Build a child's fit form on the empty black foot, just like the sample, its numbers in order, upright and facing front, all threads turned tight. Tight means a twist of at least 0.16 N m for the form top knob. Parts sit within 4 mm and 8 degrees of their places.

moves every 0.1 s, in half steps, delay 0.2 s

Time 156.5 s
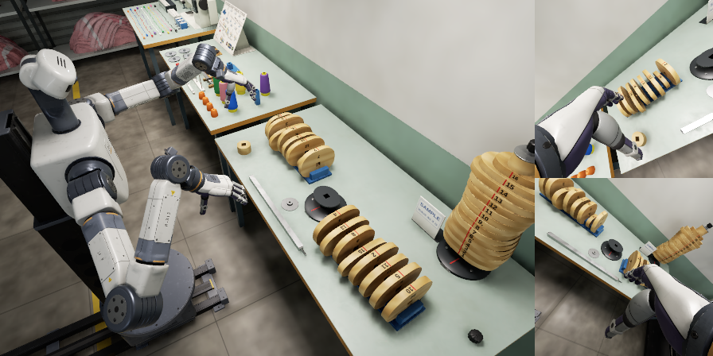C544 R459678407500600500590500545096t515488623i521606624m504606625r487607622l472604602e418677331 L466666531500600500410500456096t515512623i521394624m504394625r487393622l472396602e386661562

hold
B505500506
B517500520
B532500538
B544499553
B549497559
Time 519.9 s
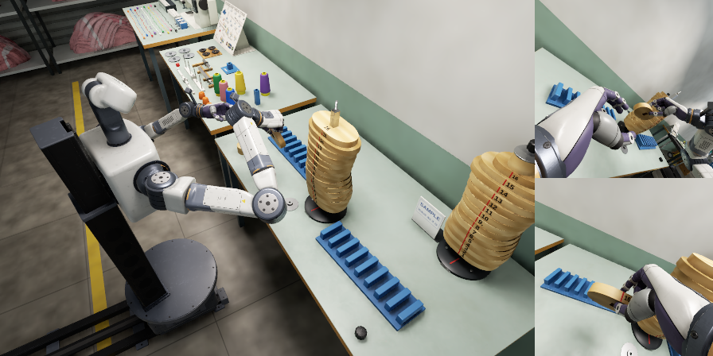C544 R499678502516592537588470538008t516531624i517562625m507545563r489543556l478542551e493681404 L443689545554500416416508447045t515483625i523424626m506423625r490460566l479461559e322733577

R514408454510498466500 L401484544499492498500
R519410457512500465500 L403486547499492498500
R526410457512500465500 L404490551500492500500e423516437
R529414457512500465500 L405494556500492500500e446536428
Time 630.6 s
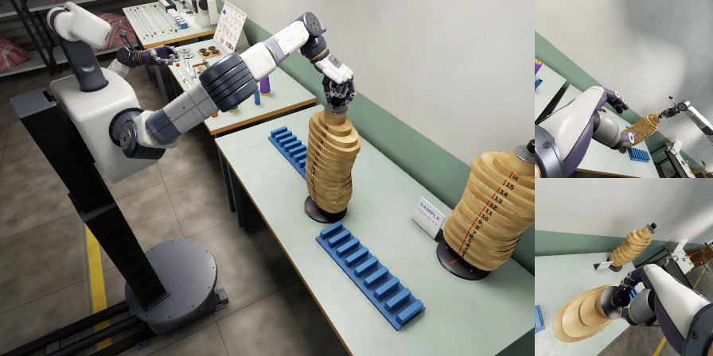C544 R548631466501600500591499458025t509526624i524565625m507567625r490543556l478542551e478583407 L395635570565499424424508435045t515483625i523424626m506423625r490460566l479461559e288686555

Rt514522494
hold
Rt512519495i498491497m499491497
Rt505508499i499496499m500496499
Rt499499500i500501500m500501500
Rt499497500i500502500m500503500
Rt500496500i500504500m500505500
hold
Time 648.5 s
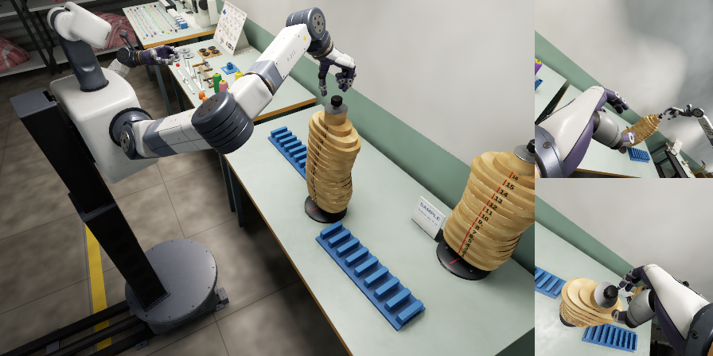C544 R540618457501600500591499541046t515516625i524577625m506577625r490540566l479539560e474596381 L395635570565499424424508435045t515483625i523424626m506423625r490460566l479461559e288686555

R434504414e484588436
R435510416e486598446
R434514417
R435518416
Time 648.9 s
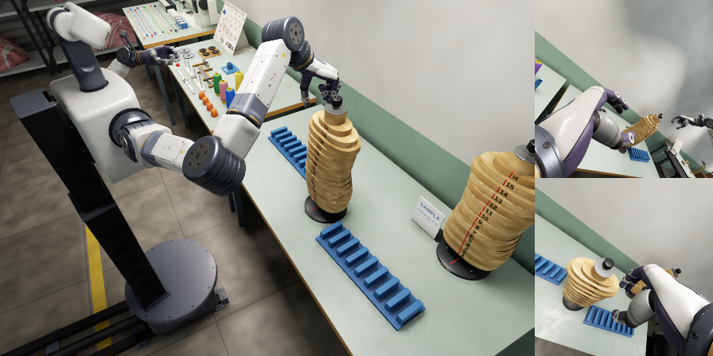C544 R526618439501600500591499541046t515516625i524577625m506577625r490540566l479539560e470614367 L395635570565499424424508435045t515483625i523424626m506423625r490460566l479461559e288686555

R435520416
R438522419
R451518439e490566497
R465514458e480530485
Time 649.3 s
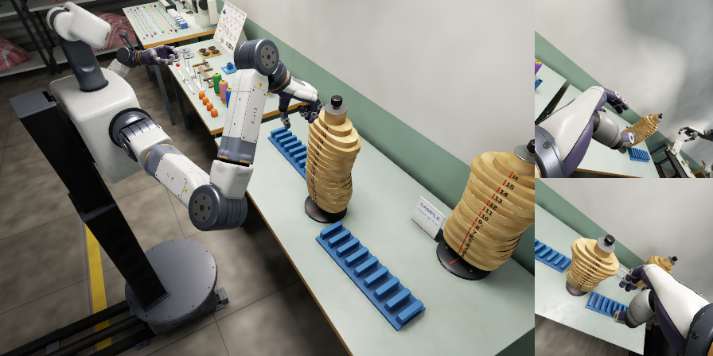C544 R512622421501600501591498541046t515516625i524577625m506577625r490540566l479539560e469639364 L395635569565499424424508435045t515483625i523424626m506423625r490460566l479461559e288686555

R470512465e472514478
R476508470e471508476
R483506476e478508483
R488506484e485506489
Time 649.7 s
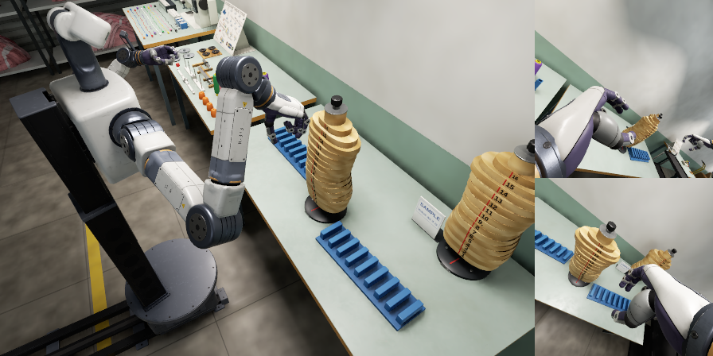C544 R506624413501600500591499541046t515516625i524577625m506577625r490540566l479539560e464643360 L395635570565499424424508435045t515483625i523424626m506423625r490460566l479461559e288686555

hold
hold
hold
hold
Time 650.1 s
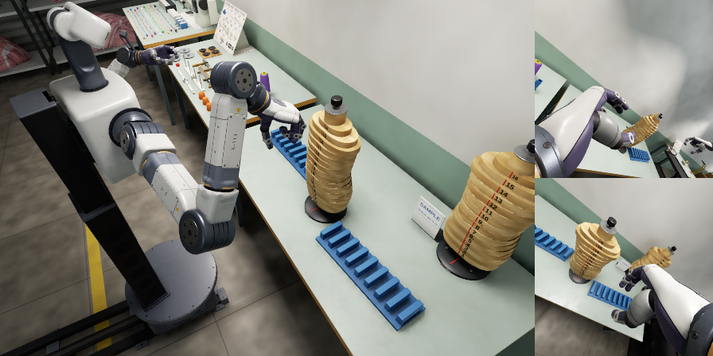C544 R504625411501600500591500541046t515516625i524577625m506577625r490540566l479539560e462644359 L395635570565499424424508435045t515483625i523424626m506423625r490460566l479461559e288686555

hold
hold
hold
hold
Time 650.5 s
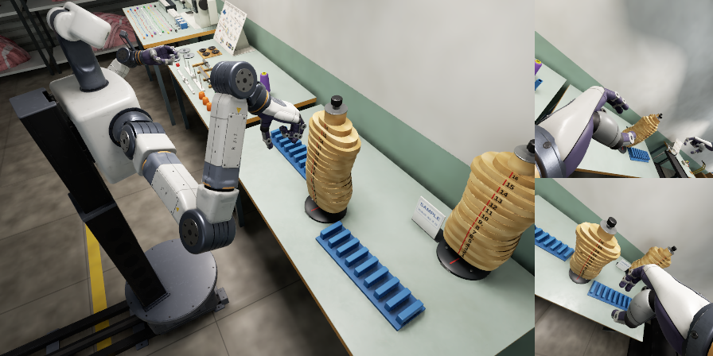C544 R504625411501600500591500541046t515516625i524577625m506577625r490540566l479539560e462644359 L395635570565499424424508435045t515483625i523424626m506423625r490460566l479461559e288686555

hold
hold
hold
hold
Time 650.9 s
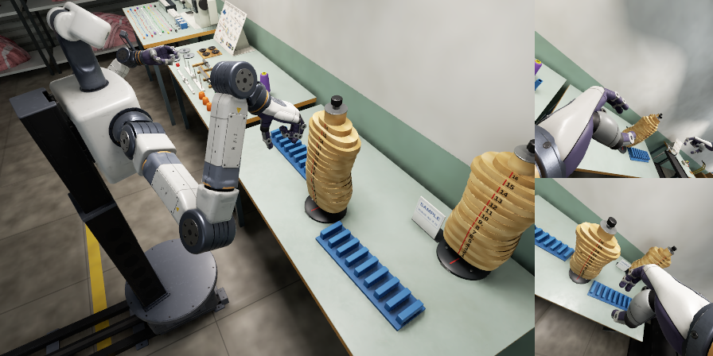C544 R504625411501600500591500541046t515516625i524577625m506577625r490540566l479539560e462644359 L395635570565499424424508435045t515483625i523424626m506423625r490460566l479461559e288686555

done
